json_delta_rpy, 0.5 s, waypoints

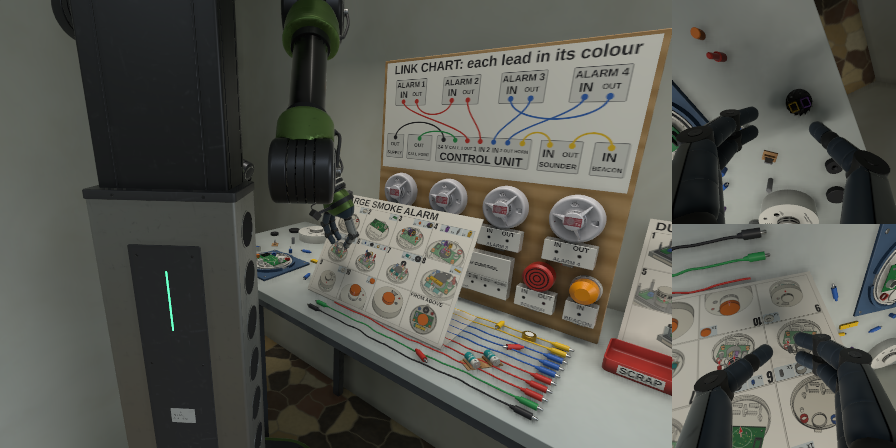R 202 -281 164, 32 -6 -95, 67 72 18, 23, tips 0 -21 145, 12 20 146, -12 20 146. L 603 105 81, -3 0 -100, 96 26 -3, 56, tips 0 37 146, 12 -36 147, -12 -36 147. Base. Camera -735 -308 474, 96 4 -27, 5 -100 1

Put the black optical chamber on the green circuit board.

{"right": {"position": {"x": 0.0, "y": 0.1, "z": -0.2}, "thumb": {"thumb_x": 0.0, "thumb_y": 0.2, "thumb_z": 0.6}, "index": {"index_x": 0.0, "index_y": 0.3, "index_z": 0.1}, "middle": {"middle_x": 0.0, "middle_y": 0.3, "middle_z": 0.1}}, "left": {"position": {"x": 22.5, "y": 13.8, "z": -30.6}, "rotation": {"roll": 0.1, "pitch": -0.8, "yaw": -4.3}, "thumb": {"thumb_x": 0.0, "thumb_y": 0.1, "thumb_z": 0.0}, "index": {"index_x": 0.0, "index_y": 0.3, "index_z": -0.1}, "middle": {"middle_x": 0.0, "middle_y": 0.3, "middle_z": -0.1}}, "base": {"forward": -0.1, "left": -0.1, "turn_left": 0.0}}
